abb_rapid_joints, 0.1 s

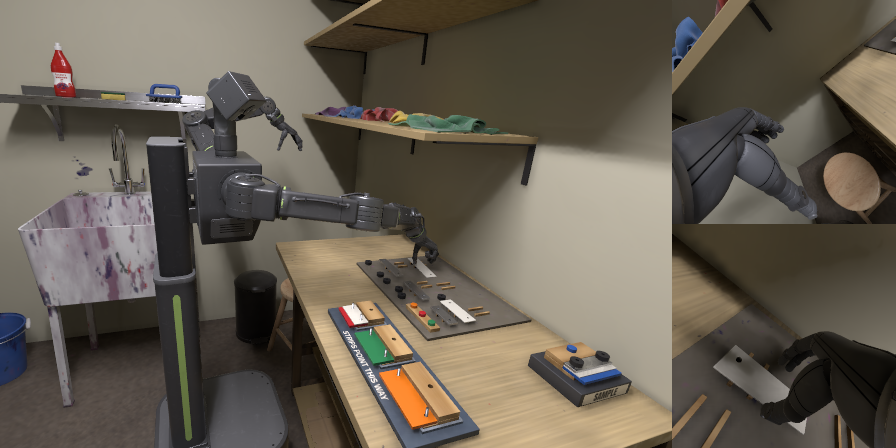R joints 85 21 -104 56 66 -45 57, 715 -133 44, 2 9 -100, 100 -9 1, 49, tips 12 8 105, 20 70 105, 6 70 105, -9 34 56, -18 33 50. L joints 39 119 -16 109 115 -69 10, 378 450 372, 0 0 -100, -100 0 0, 81, tips 13 10 103, 18 -89 104, 3 -90 105, -11 -90 102, -24 -88 86. Torso joints 668. Base. Camera -81 -1096 559, 39 86 -31, 92 -40 6
T_ROB_R: MoveAbsJ [84.9,20.9,-103.6,56.3,65.8,-44.9,57.4], vmax, fine, tool0;
T_ROB_R: g_MoveTo 49.2;
T_ROB_R: Set_thumb [12.3,8.5,104.6];
T_ROB_R: Set_index [20.4,70.3,105.4];
T_ROB_R: Set_middle [5.5,70.3,105.3];
T_ROB_R: Set_ring [-8.6,34.0,55.6];
T_ROB_R: Set_little [-17.7,33.0,49.7];
T_ROB_L: MoveAbsJ [38.9,119.3,-15.8,109.0,115.0,-69.2,9.8], vmax, fine, tool0;
T_ROB_L: g_MoveTo 80.6;
T_ROB_L: Set_thumb [12.6,10.4,103.3];
T_ROB_L: Set_index [17.7,-89.1,104.2];
T_ROB_L: Set_middle [3.4,-89.6,105.2];
T_ROB_L: Set_ring [-10.5,-90.1,102.1];
T_ROB_L: Set_little [-23.6,-87.9,85.7];
Set_torso [667.6];
Set_base [0.0,0.0,0.0];

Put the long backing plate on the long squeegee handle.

T_ROB_R: MoveAbsJ [83.2,20.4,-103.6,54.7,65.5,-43.3,56.5], vmax, fine, tool0;
T_ROB_R: g_MoveTo 49.1;
T_ROB_R: Set_thumb [12.2,8.6,104.6];
T_ROB_R: Set_index [20.3,70.5,105.4];
T_ROB_R: Set_middle [5.5,70.5,105.3];
T_ROB_R: Set_ring [-8.7,34.3,55.1];
T_ROB_R: Set_little [-18.1,33.0,49.2];
Set_base [-0.1,0.0,0.0];
